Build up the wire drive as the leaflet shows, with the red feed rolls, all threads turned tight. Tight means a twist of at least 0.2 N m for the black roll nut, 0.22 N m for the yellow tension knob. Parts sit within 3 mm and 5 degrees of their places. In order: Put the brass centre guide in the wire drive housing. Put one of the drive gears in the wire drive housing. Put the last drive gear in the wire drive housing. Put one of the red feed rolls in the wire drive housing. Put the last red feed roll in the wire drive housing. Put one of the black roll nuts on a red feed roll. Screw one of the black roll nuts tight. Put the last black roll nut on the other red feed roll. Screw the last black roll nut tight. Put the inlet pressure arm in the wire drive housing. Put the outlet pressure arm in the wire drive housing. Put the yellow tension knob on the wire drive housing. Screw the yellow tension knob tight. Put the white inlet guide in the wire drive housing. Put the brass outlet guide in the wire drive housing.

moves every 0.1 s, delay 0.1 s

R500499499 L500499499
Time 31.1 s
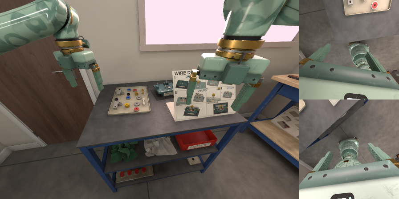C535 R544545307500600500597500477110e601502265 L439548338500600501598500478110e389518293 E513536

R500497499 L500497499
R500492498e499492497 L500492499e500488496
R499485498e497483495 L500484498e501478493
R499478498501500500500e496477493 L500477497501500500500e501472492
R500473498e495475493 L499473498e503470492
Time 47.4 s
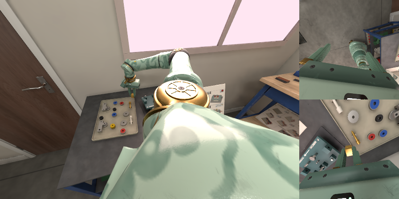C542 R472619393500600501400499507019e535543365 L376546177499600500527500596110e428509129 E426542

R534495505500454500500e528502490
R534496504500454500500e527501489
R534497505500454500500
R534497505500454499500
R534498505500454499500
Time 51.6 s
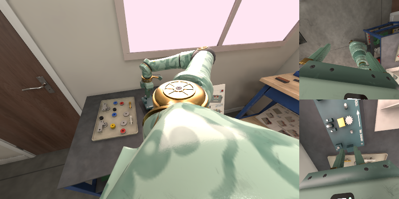C542 R494619390500600500533500406028e554540357 L376546177499600500527500596110e427509129 E426542

R451508476
R451511477500502500500
R452514477500503501500
R455520479
R461525481500502501500
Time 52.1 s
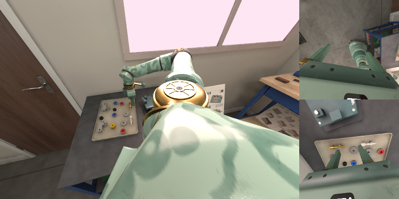C542 R468625378500600501529501404055e534543365 L376547177499600500527500596110e427509129 E426542

R475527488
R490524495
R499515499
hold
R501500500500500500500
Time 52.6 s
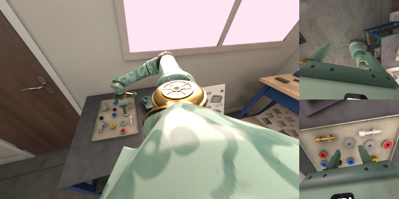C542 R456637373500600501527501404055e520547367 L376547177499600500527500596110e427509129 E426542

hold
hold
hold
hold
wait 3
R502508500499500500500
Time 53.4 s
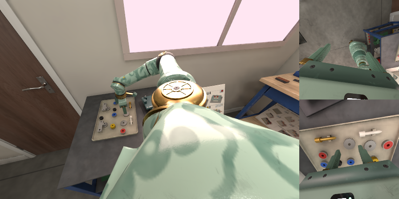C542 R456637373500600501527501404055e520547367 L376547177499600500527500596110e427509129 E426542

R503516500
R502522500
R501522499500501500500
R501519499
R500514499
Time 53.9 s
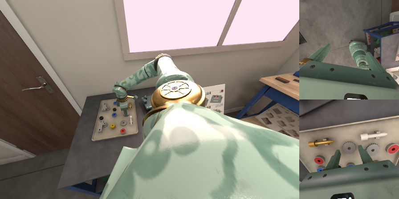C542 R457645373500600500526500403055e517550367 L376547177499600500527500596110e427509129 E426542

R500507500
hold
hold
R501499500500500500460
R501499500500500500460
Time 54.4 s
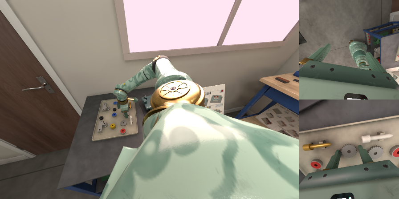C542 R457649373500600500526500403055e515551367 L376547177499600500527500596110e427509129 E426542

R500500500500500500460
R500500500500500500490
R500500500500500500490
R500500500500500500490
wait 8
R500489500
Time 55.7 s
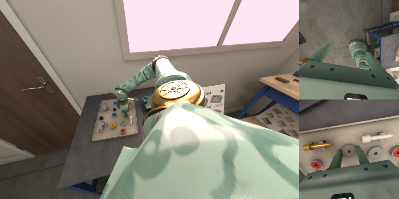C542 R457649373500600500526500403043e515551367 L376547177499600500527500596110e427509129 E426542

R500476500
R502461501
R506451502500499500500
R516451505500497500500
R528456510499496500500
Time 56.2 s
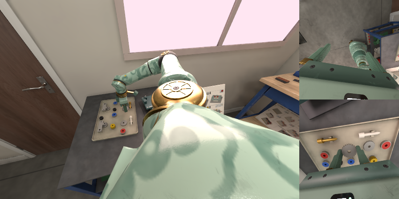C542 R459632373499600500527500404043e522547367 L376547177499600500527500596110e427509129 E426542

R539467514499495499500
R547476516500494499500e546495489
R551484517500493499500e545499486
R552490518500493499500
R553494519500493500500
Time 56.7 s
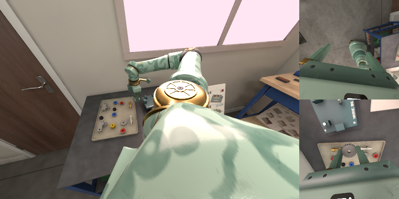C542 R481617381500600500537500407043e545542362 L377546177499600500527500596110e428509129 E426542

R553498519500493500500
R552503518500493499500
R547509516500494499500e522498485
R532516511500496500500
R516519505500498500500
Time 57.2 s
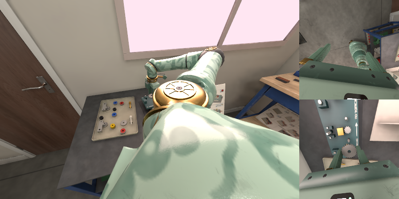C542 R507619390500600499548499412043e562539353 L376546177499600500527500596110e428509129 E426542

R505513502
R501505500
hold
hold
hold
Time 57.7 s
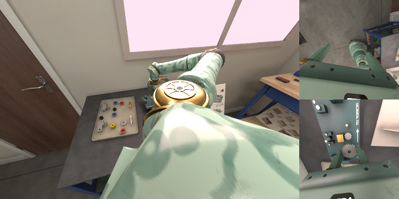C542 R509624391500600499549499413043e563540352 L377546177499600500527500596110e428509129 E426542

hold
R500501500500496500500
R500503500500493500500
R500506501500492500500
R500509501500493500500
R500511500500495500500
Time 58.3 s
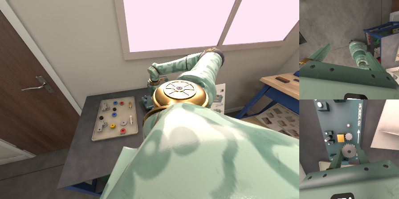C542 R509625391500600499556499417043e562540353 L377546177499600500527500596110e428509129 E426542

R500513499
R500513500
R500513500e496506503
R500511500e497506502
R500508500
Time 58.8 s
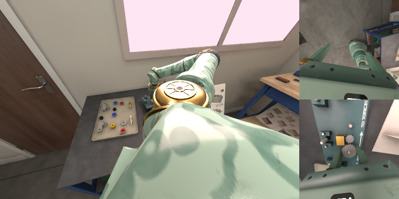C542 R509633391501600499559499419043e559542354 L376546177499600500527500596110e428509129 E426542

R500504500
hold
hold
R500501500500500500510
hold
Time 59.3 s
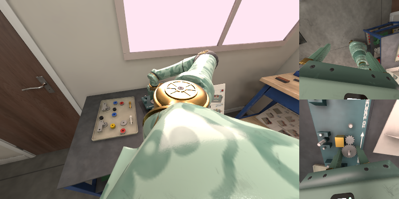C542 R509634391501600499559499419043e559542355 L376546177499600500527500596110e428509129 E426542

hold
hold
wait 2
R500489500
R499476499500501500503
R494465496500502500500
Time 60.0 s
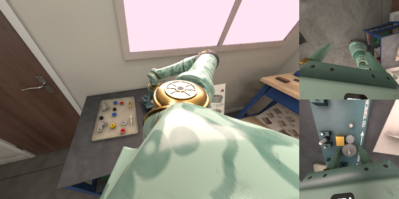C542 R509632391500600499559499419055e559542354 L377546177499600500527500596110e428509129 E426542

R485460491500503500500e504493497
R471467485500506500500e496497503
R459478480500508500500e485501510
R452489477500509500500e477504515
R451495475500510500500e471506517
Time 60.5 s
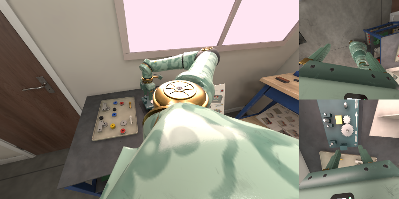C542 R495616384500600500551500414056e559539355 L376546177499600500527500596110e427509129 E426542

R452498475500511500500e467505517
R453502473500511500500
R454505470500510500500
R457507467500510501500
R463512464500511501500
